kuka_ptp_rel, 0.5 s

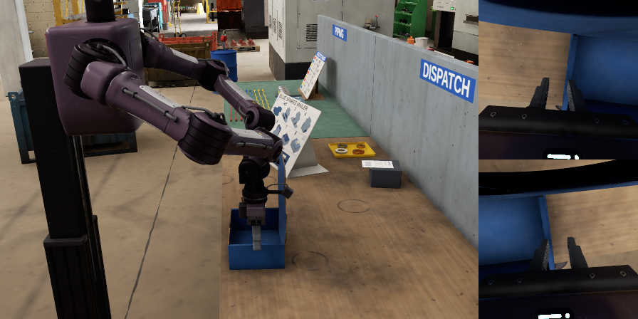R joints 63 27 -95 86 -76 -26 150, 425 -122 91, 0 -10 -100, -4 -99 10, 30. L joints 64 29 -96 86 -74 -25 144, 433 138 91, 2 10 -100, -4 -99 -10, 29. Torso joints 908. Base. Camera 370 -1314 759, 1 94 -34, 100 -3 -4

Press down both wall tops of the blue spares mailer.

R: PTP_REL {A1 7.15, A2 6.84, A3 -2.75, A4 11.67, A5 -0.83, A6 4.65, A7 4.99}
R: GRIP(30.4)
L: PTP_REL {A1 5.54, A2 7.64, A3 -0.01, A4 10.74, A5 -2.03, A6 4.12, A7 2.39}
L: GRIP(30.4)
